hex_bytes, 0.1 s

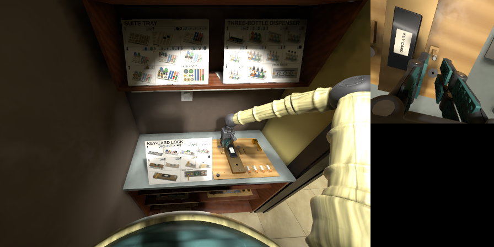R 299 736 619, 0 100 0, -100 0 -6, 22. Base. Camera 843, 0 65 76, 100 0 0

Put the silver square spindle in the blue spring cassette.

7FF7FE87080080081CCCE800800800
